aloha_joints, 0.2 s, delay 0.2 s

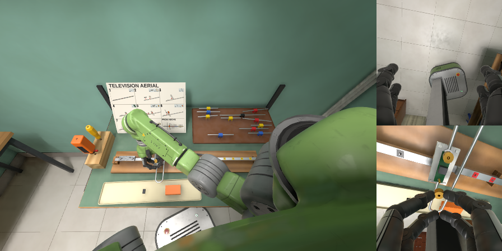R joints -29 -16 84 33 121 156 -119, 384 3 107, -29 -2 -96, -11 -99 6, 11, tips 18 -13 146, 18 14 146, -18 8 145, -18 -8 145. L joints 100 -30 74 73 70 -159 134, 19 541 134, 0 0 -100, 96 -28 0, 126, tips 18 74 147, 18 -74 147, -18 -74 147, -18 74 147. Torso joints 795. Base. Head -25 55. Camera 97 -29 771, 52 -24 -82, -42 -91 0
[1.749, -0.521, 1.291, 1.274, 1.224, -2.782, 2.331, 1.00, 0.018, 0.074, 0.147, 0.018, -0.074, 0.147, -0.018, -0.074, 0.147, -0.018, 0.074, 0.147, -0.499, -0.282, 1.462, 0.569, 2.109, 2.718, -2.082, 0.09, 0.018, -0.013, 0.146, 0.018, 0.014, 0.146, -0.018, 0.008, 0.145, -0.018, -0.008, 0.145, 0.795, 0.000, 0.000, 0.000, -0.436, 0.961]

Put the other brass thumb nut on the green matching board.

[1.749, -0.508, 1.261, 1.293, 1.231, -2.791, 2.339, 1.00, 0.018, 0.074, 0.147, 0.018, -0.074, 0.147, -0.018, -0.074, 0.147, -0.018, 0.074, 0.147, -0.474, -0.243, 1.504, 0.417, 2.172, 2.654, -2.251, 0.00, 0.018, -0.007, 0.144, 0.018, 0.006, 0.143, -0.018, 0.005, 0.144, -0.018, -0.006, 0.144, 0.797, 0.000, 0.000, 0.000, -0.436, 0.961]
